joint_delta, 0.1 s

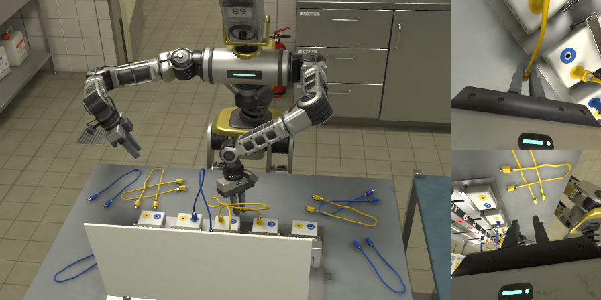R joints 57 75 -45 102 -67 97 108, 379 -320 201, -9 47 -88, -98 -18 1, 28. L joints 96 6 -119 92 -96 68 128, 434 18 31, 17 14 -98, 64 -77 0, 15. Torso joints 418. Base. Camera 1820 221 1240, -81 -14 -57, -15 99 -4

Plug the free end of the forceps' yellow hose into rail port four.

R499500500501500499500500 L546533516554508490464486 B500500500
